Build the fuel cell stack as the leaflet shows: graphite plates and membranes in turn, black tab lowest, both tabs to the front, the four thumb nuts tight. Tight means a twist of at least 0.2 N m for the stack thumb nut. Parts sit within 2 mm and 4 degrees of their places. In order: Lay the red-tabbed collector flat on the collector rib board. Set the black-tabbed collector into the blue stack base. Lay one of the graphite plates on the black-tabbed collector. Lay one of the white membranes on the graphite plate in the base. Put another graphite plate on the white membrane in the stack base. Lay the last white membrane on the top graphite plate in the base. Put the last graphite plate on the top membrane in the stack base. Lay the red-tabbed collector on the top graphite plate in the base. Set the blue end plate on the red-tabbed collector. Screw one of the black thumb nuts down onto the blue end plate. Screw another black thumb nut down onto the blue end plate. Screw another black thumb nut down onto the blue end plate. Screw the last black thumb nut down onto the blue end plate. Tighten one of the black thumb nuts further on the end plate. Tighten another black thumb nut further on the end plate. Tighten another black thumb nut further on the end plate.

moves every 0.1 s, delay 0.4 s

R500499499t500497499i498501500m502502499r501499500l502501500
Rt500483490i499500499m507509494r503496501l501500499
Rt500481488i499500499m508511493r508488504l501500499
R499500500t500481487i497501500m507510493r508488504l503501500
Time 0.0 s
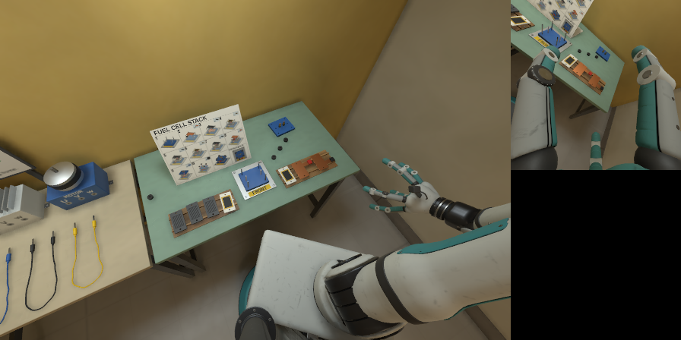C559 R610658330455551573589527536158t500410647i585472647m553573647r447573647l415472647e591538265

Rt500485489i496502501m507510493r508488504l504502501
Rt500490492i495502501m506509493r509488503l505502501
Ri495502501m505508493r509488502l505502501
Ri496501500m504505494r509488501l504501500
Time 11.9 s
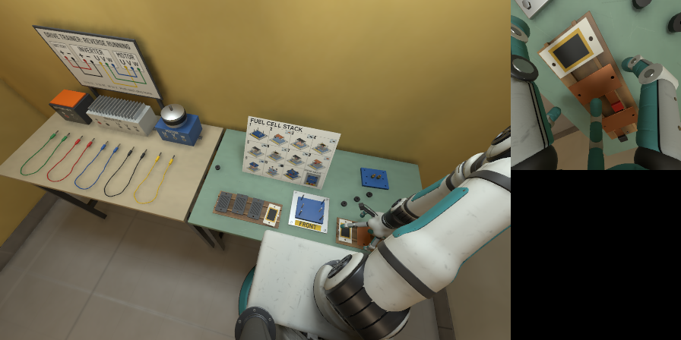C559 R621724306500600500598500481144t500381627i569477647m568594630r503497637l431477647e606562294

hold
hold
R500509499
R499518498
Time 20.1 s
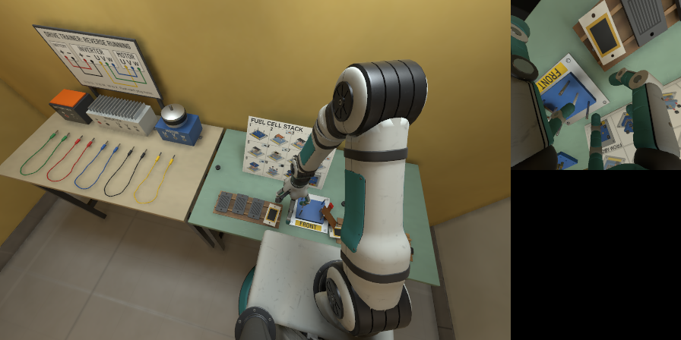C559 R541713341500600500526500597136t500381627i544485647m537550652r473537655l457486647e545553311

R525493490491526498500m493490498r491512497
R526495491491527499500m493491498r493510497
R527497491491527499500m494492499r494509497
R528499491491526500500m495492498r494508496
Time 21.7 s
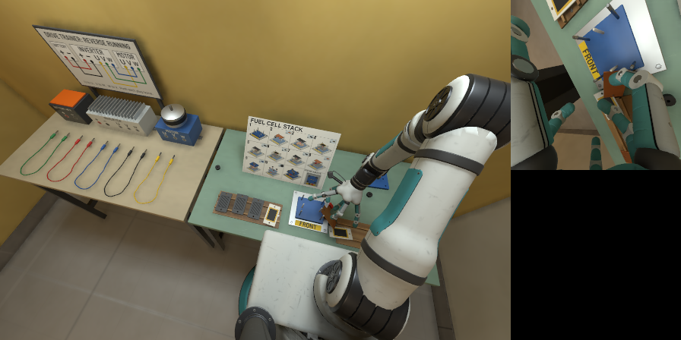C559 R584708325463588470593531478136t500381627i544485647m505507643r441581642l457486647e586559308

R512524496499521507500
R500525496500513504500
R491521497
R491512498
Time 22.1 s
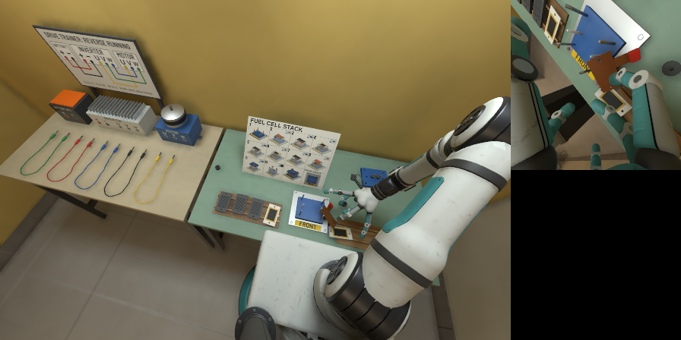C559 R594711323444581484572539443138t500381627i544485647m499499638r434590634l457486647e602567303

R496504499
hold
hold
hold
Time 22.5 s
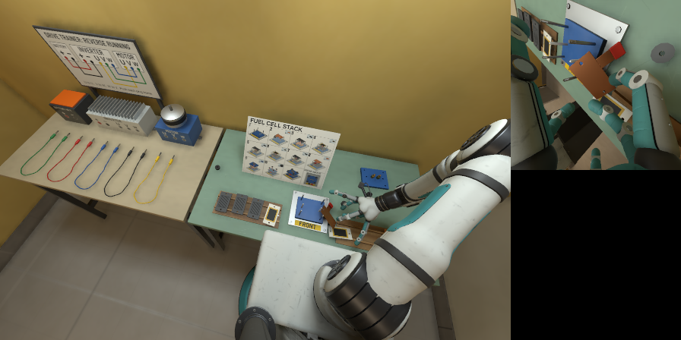C559 R595721323436577495556543430144t500381627i544485647m498497636r431595630l457486647e611577303

hold
hold
R499499500
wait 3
R496505499
R492510498501500499500
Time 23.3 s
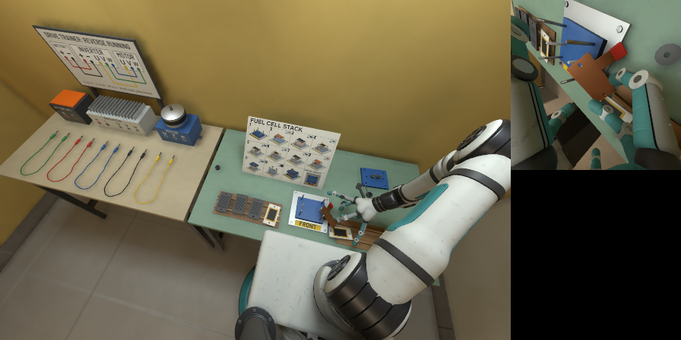C559 R595722323436577495557543430144t500381627i544485647m498497636r431595630l457486647e611577303

R490513498
R490513498501501499500
R490513498
R490512498
R490511499501500500500
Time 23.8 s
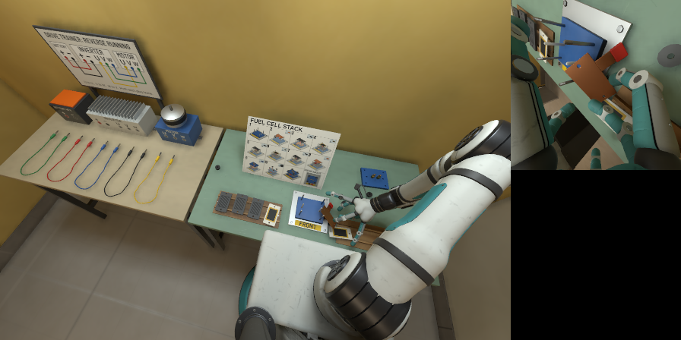C559 R593725322437577496557543430144t500381627i544485647m498497636r431595630l457486647e611579304

R492508499
R495504499
hold
Rm500501501
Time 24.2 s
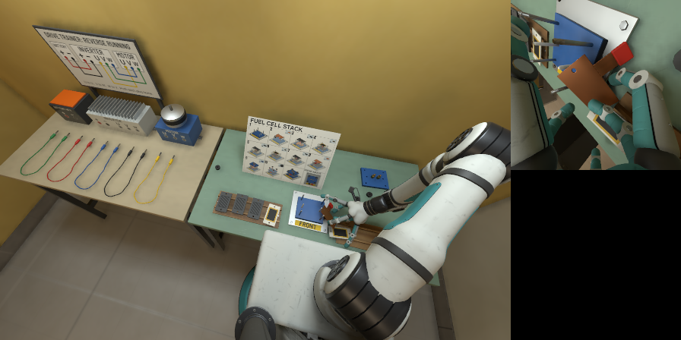C559 R589730322437578497557543430144t500381627i544485647m498497636r431595630l457486647e611583307

Rm501501502
Ri492503500l508503500
Ri495502502m502502503l506502502
Ri494502502l506502502
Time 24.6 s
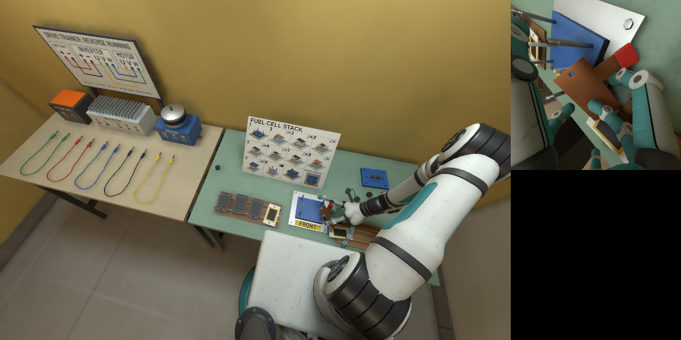C559 R587733322437578497557543430145t500381627i544485647m497496636r431595630l457486647e611585308

R500500499i493503501m503503502l507503501
Ri491503499l509503499
Ri490503498m503503501l510503498
Ri489504497l511504497
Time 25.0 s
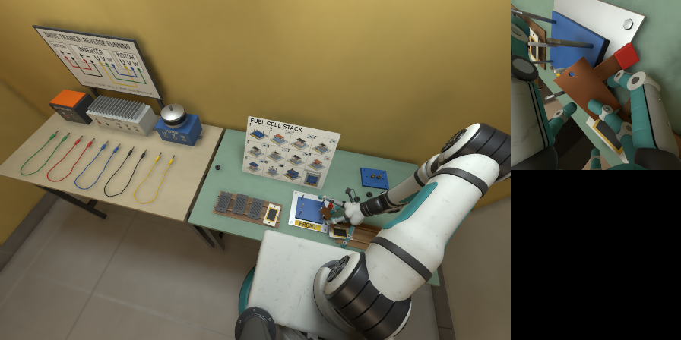C559 R587733322437578497557544430145t500381627i539487647m497496637r431595630l462487647e611584308

hold
Rm500500501l511503497
Rm498498501l511502497
Ri490502497m496496499
Rm496496499
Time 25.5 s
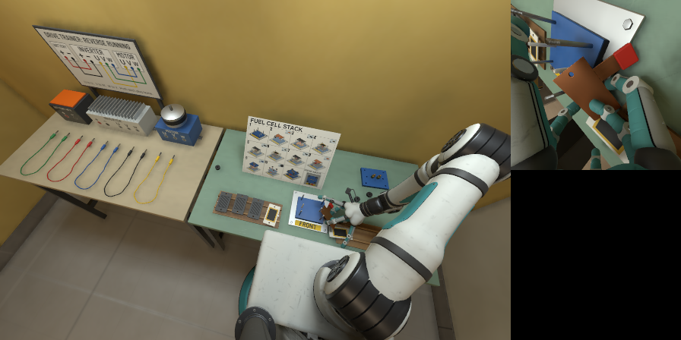C559 R587733322437578497557544430143t500381627i534489649m499498637r431595630l467490649e611585308

hold
R500498499m502502500
R500493499
R501486499
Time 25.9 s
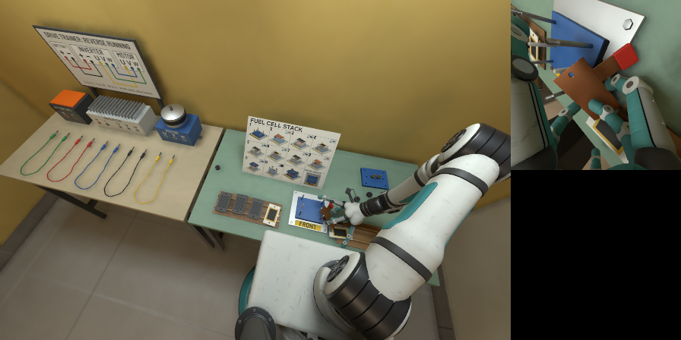C559 R587733322437578497557544430145t500381627i534490649m497496637r431595630l467490649e611585308

R502482499l510501497
R504480499i489500497
R505480499
R505482500
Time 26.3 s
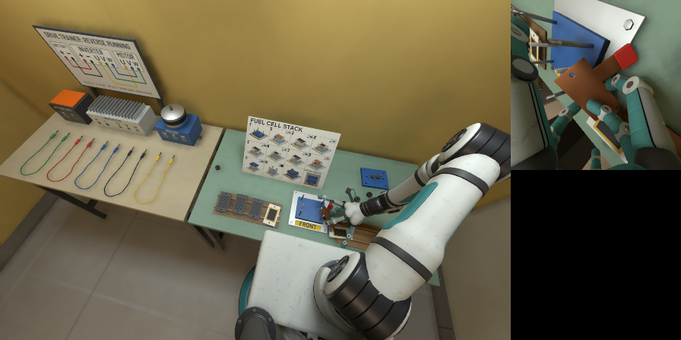C559 R587732322437578497557543430145t500381627i535490649m496495636r431595630l467491649e611584308

R503489500m500501502
hold
Rm500502503
Rm501502502
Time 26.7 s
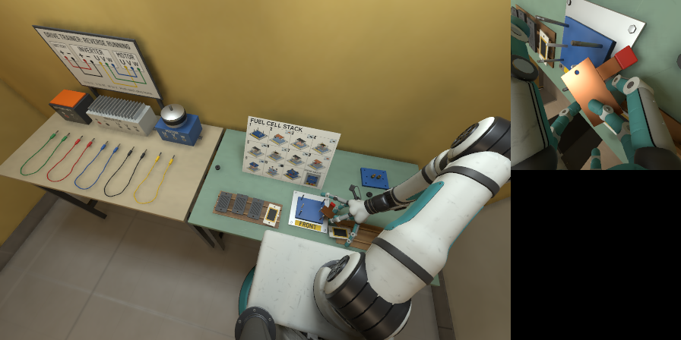C559 R589724322437578497557543430144t500381627i535491649m498496636r431595630l467491649e609577305

Rm501503502
hold
hold
R505497496
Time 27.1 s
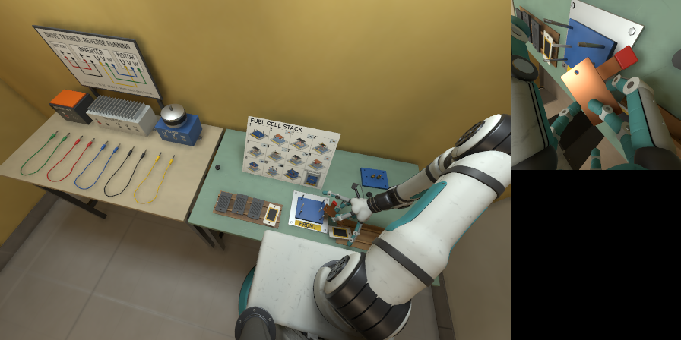C559 R590722322437578497557543430145t500381627i535491649m497496637r431595630l467491649e609575304

R511495493500501499500
R514494492499506497500
R514494491498510494500
R513495490498513492500
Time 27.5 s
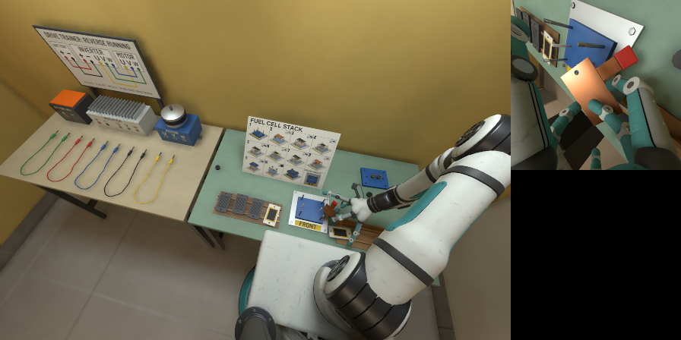C559 R590722322437578497557543430144t500381627i535491649m497497637r431595630l467491649e609575304

R513495491498514492500
R512495491497514492500
R513495491497513491500
R513496490498513491500
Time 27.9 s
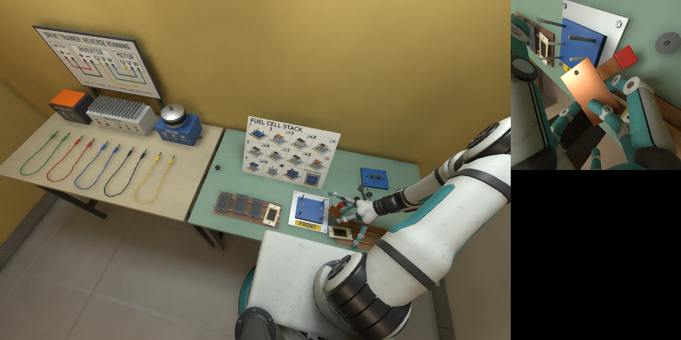C559 R595720319441581501553540425144t500381627i535491649m497497637r431595630l467491649e610572300

R512496490498514492500
R512496490497514492500
R512497491497514492500
R512498491498514491500
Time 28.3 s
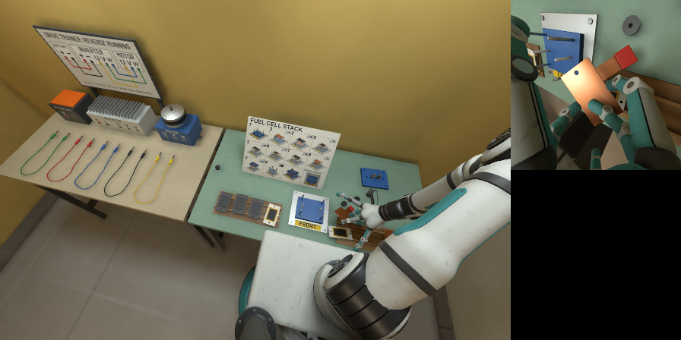C559 R601718316452588509541531414144t500381627i535491649m497497637r431595630l467491649e610565294

R512498490498514491500
R512498489497514492500
R511499489497514492500
R511500490498513491500
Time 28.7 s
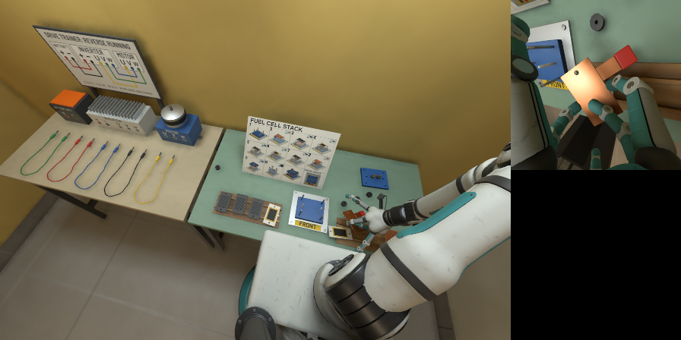C559 R607718313465593514525523406144t500381627i535491649m497497637r431595630l467491649e609561290

R511501490498513491500
R509502491498512493500
R508503493498510494500
R507504494498509494500
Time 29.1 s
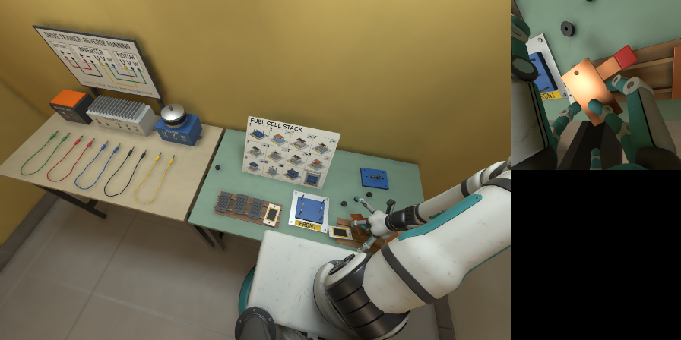C559 R613718308480597516506517402144t500381627i535491649m497497637r431595630l467491649e607557287

R505504496498507495500
R503504496499505496500
R503504497499505497500
R503504497499505497500
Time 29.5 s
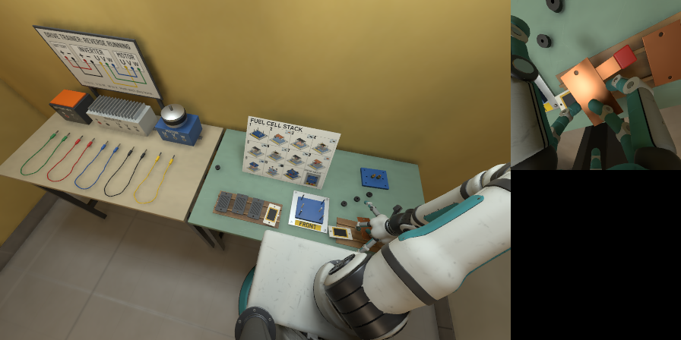C559 R617719305493599515491514402144t500381627i535491649m497497637r431595630l467491649e607557286

R503506497500504497500
R503510497500503498500
R503512498
R502508499
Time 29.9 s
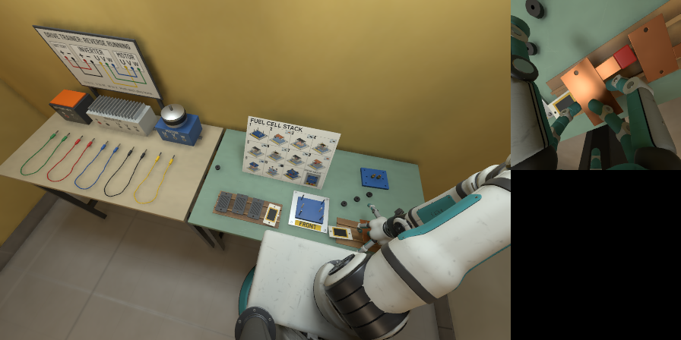C559 R619722303500599513482513402144t500381627i535491649m497497637r431595630l467491649e608559287

hold
hold
hold
hold
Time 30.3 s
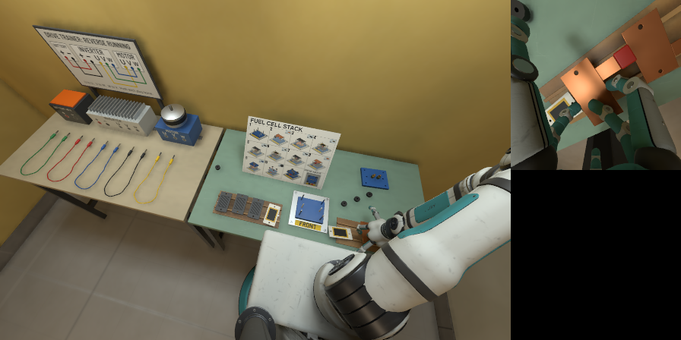C559 R621726303503599512478513403144t500381627i535491649m497497637r431595630l467491649e611563289

R500503500498501500500
R500509500496501501500
R501512501496501501500
R501511500496502501500
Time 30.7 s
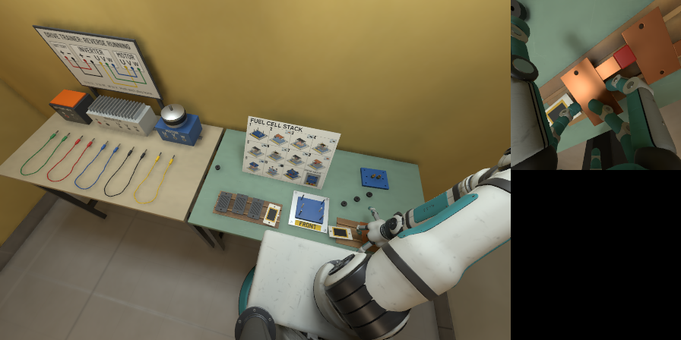C559 R621727302503599512478513403144t500381627i535491649m497497637r431595630l467491649e611563290

R500509500
R500507499
R500504499m501500500
Rm501499499
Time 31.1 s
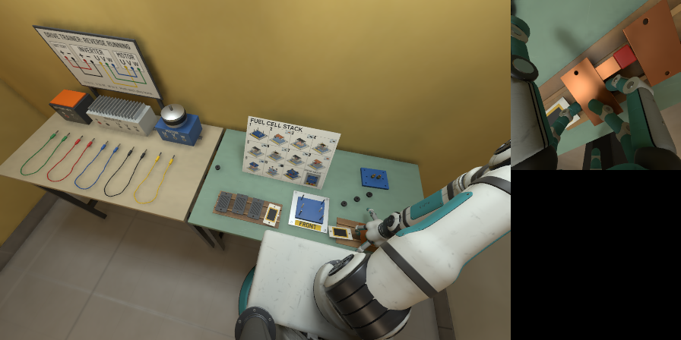C559 R621731302502600507476507403144t500381627i535491649m497497637r431595630l467491649e612567292

Rm501498498
Rm500499499
Ri509497500l492497500
Ri508497500
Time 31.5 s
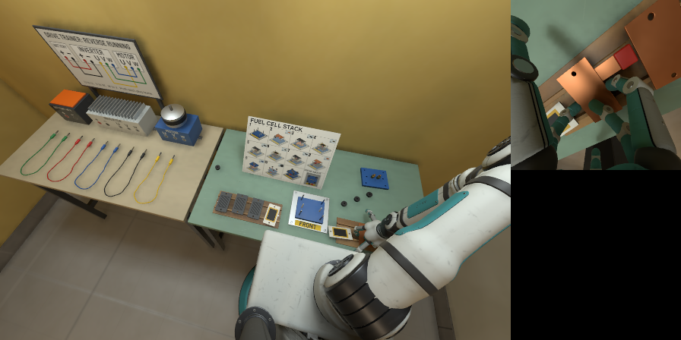C559 R621734302502600506475506403144t500381627i535490649m498497637r431595630l467491649e614570294

Ri508497500
Ri508497500m500501501l493498500
Ri505497499l494497499
Ri503498498l496498498
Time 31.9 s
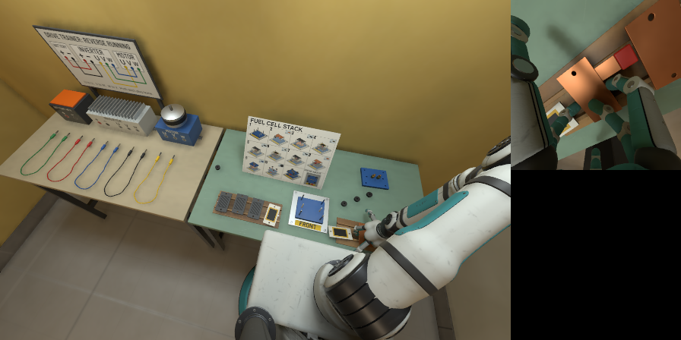C559 R621734303502600506476506403144t500381627i537489649m498496636r431595630l465490649e614570294

Rl498498498
hold
hold
hold
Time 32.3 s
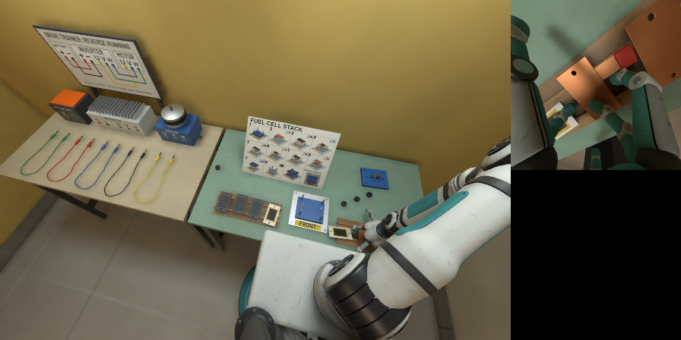C559 R621734303502600506476506403144t500381627i546486648m498497637r431595630l456487648e614570294

hold
R499498499
R499496499
R499493499501499499500
R499490499502495498500
R499487499502491498500
R498485499503484498500
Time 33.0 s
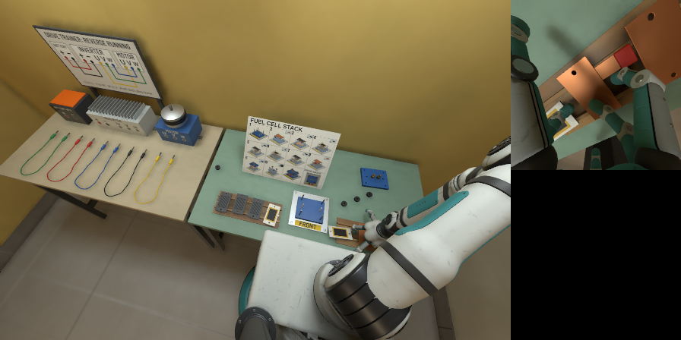C559 R621734302502600506476506403144t500381627i546485647m498497637r431595630l455486647e613570294

R499484499503478498500
R499485498503476499500
R499487499502476499500
R499488499501477500500
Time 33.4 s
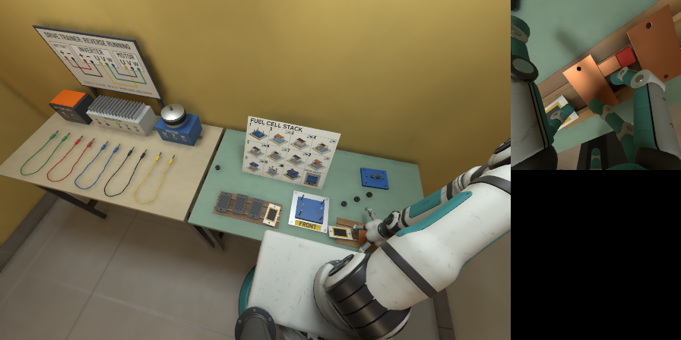C559 R621729303504600508486509401144t500381627i546485647m498497637r431595630l455486647e612566292

R499490499501479500500
R499490499500480500500
R499490498500481500500
R499491499499482500500
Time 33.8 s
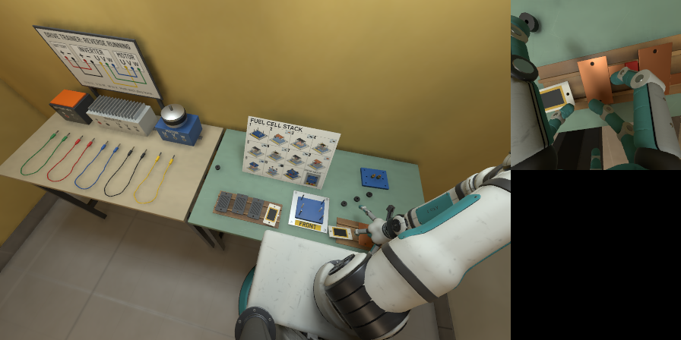C559 R621724303502599513517512402144t500381627i546485647m498497637r431595630l455486647e610561288

R499492499498483499500
R499491500498483499500
R498491499498483499500
R499492499498482499500
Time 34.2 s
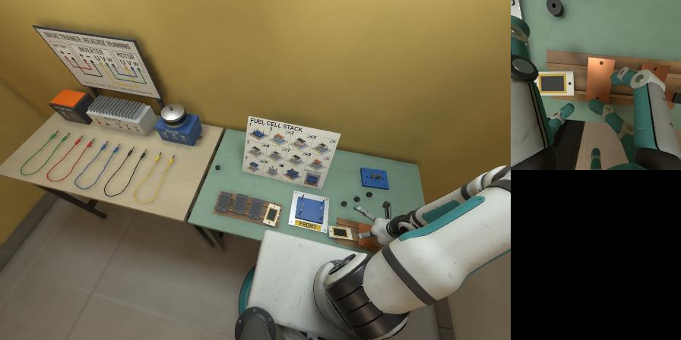C559 R621719302498599513548512413144t500381627i546485647m498497637r431595630l455486647e608557285

R499492500497481499500
R499491500496481498500
R499491500496482497500
R499492499496483497500
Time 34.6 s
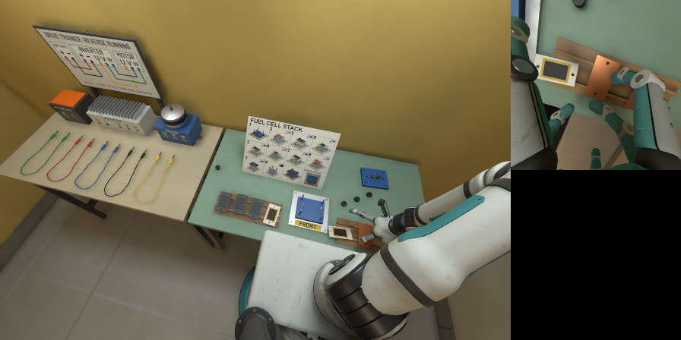C559 R620716302497600509568509427144t500381627i546485647m498497637r431595630l455486647e605554285

R499494499496485498500
R499496499497490499500
R500498500499496499500
hold
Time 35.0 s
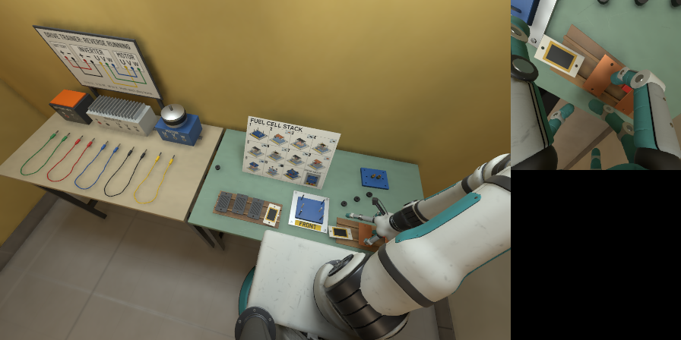C559 R620712303498600503586503448144t500381627i546485647m498497637r431595630l455486647e601551285

R499499499
hold
hold
Ri513495501m507510508r504495505l487496501
